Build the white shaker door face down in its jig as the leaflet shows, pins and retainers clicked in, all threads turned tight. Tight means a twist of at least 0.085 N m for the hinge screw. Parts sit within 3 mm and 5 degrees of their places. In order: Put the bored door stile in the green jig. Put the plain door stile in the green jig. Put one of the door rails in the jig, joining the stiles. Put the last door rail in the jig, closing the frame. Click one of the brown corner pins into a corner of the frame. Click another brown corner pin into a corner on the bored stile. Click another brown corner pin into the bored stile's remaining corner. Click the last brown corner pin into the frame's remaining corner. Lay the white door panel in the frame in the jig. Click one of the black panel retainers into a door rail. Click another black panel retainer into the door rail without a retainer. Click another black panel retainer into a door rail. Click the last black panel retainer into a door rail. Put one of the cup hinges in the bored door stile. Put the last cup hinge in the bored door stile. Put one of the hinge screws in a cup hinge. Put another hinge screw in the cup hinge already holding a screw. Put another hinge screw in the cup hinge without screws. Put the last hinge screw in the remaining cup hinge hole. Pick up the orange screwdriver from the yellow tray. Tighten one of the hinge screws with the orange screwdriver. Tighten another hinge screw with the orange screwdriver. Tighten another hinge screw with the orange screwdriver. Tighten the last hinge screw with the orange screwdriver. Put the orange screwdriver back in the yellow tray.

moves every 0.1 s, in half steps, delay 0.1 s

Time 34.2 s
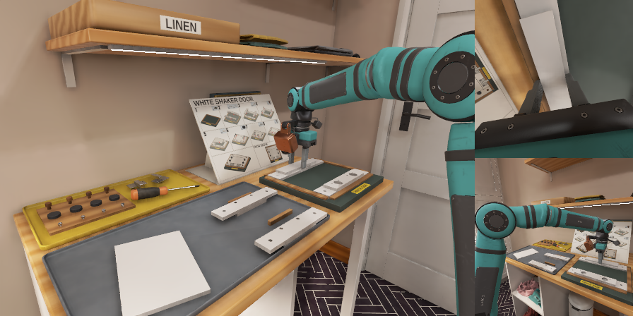C517 R553577483500600500570500429041

hold
hold
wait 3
R500488497
R499478496
R486470480500506500500
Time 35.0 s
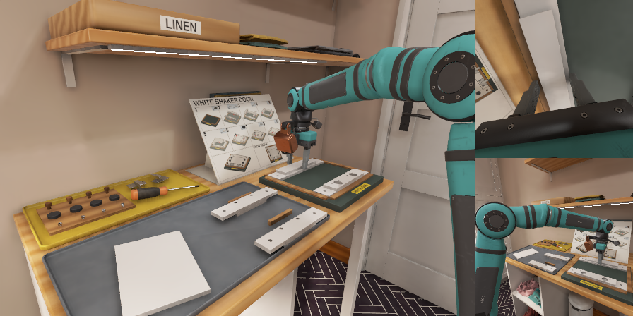C517 R553577483500600500570500429053

R474470463500516500500
R467476451500536500500
R464484447500554500505
R466492450500570500500
R467494451500580500500
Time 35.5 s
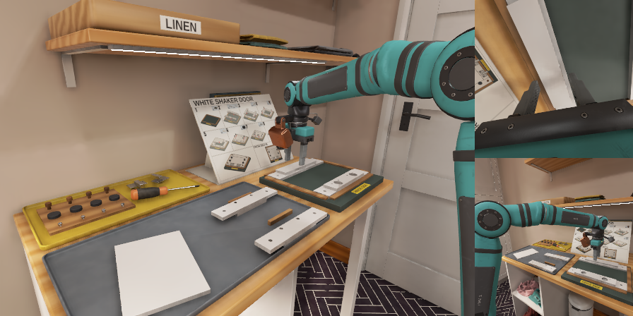C517 R548572476501600500555500417058

R467498450500586500500
R466500449499588502500
R463498446501588503500
R462498444502586502500
R460500439500586500500
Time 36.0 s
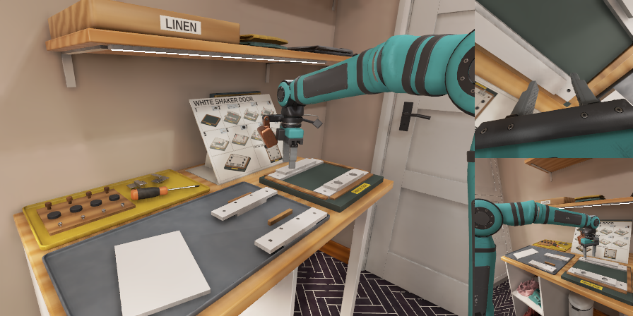C517 R541571467500600500501500400058

R457500438500586500500
R457500436500588500500
R455500436500588500500
R456500436501588502500
R456500435501588502500
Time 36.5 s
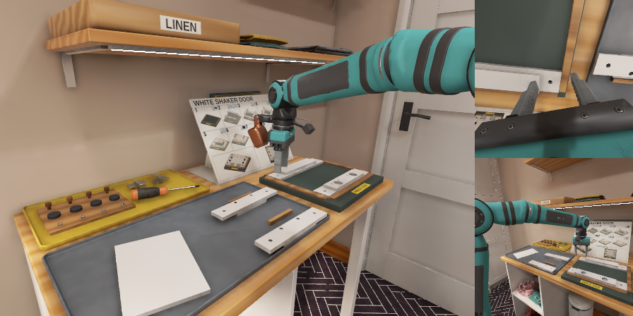C517 R533571455501600500446500416058

R455500436501588502500
R455500435500588500500
R456500437500588500500
R458500437499588502500
R457500438499588502500
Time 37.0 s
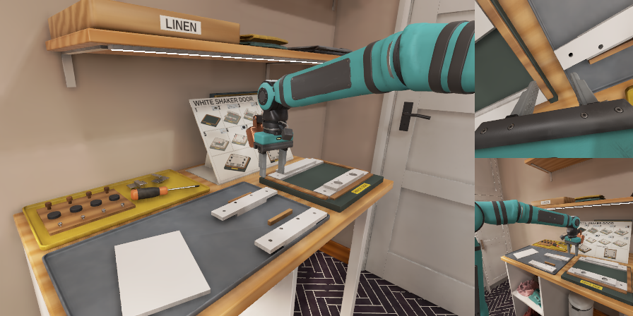C517 R524571443501600500408501461058

R458500438499588502500
R460502442500588500500
R462504444500586500500
R465504448500586500500
R467504450500586500500
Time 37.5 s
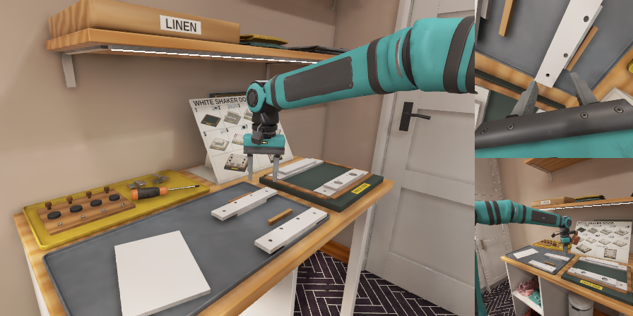C517 R516572432500600500402500518058

R467506450500582500500
R463510446500576500500
R463518445500562500500
R462524446500548500500
R474520460
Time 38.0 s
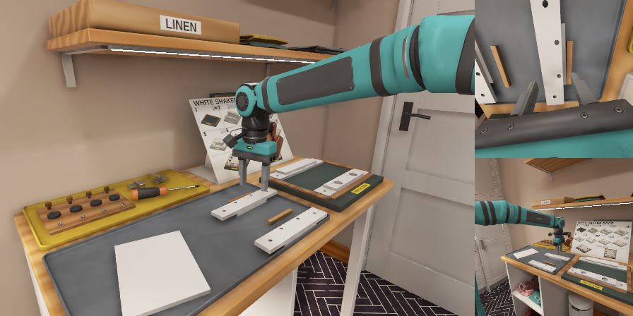C517 R509574422501600500423500564058

R484512476499514501500
R496506490
hold
hold
hold
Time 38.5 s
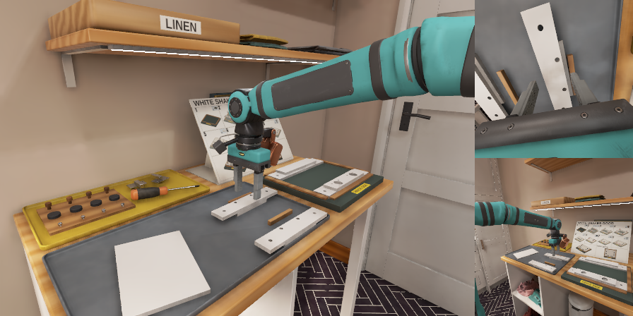C517 R506576418500600500430500571058

R501510499
R500522497
R500532497
R499532499
R501524499
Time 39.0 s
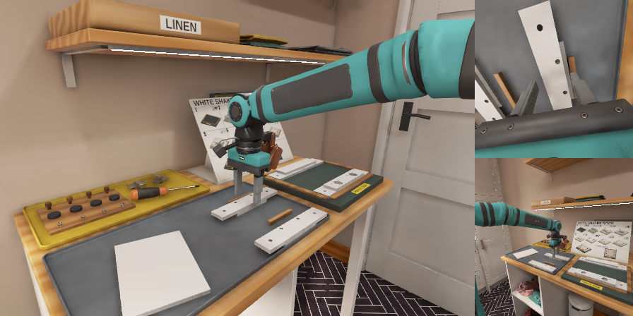C517 R506579418500600500430500571058

R501514499
hold
hold
R501500499501500501460
R501500499501500501460
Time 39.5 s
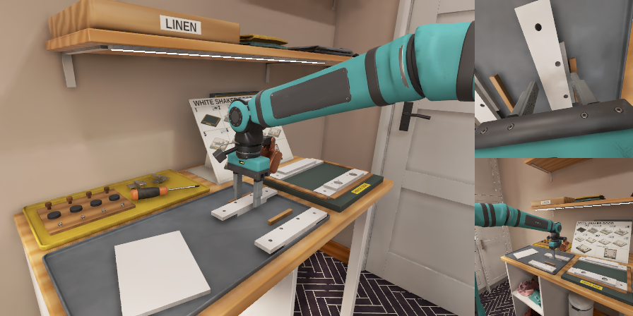C517 R506581418500600500430500571043

R501500499500500500460
R501500499500500500490
R500500500500500500490
R501500499500500500490
hold
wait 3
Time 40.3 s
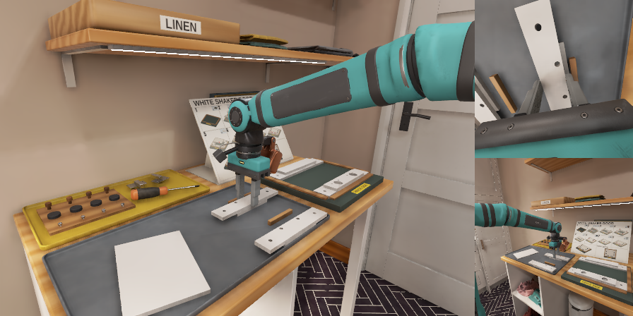C517 R506581418500600500430500571041

R501490499
R503478500
R511464508500492500500
R527454521500484500500
R552446541500472500500
R578444562500460500500
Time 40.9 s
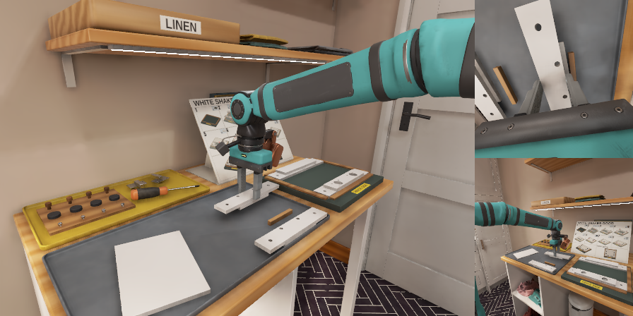C517 R509575421500600499425500566041

R597454577502448499500
R607466587502438499500
R612480590502436499500
R614490592502436499500
R614496593502438499500
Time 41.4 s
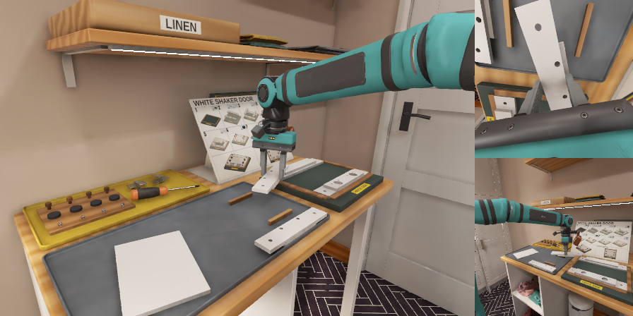C517 R529568437500600500406500533041

R615500593502440499500
R615500594500440500500
R616500594500440500500
R615502592500440500500
R615502593502440498500
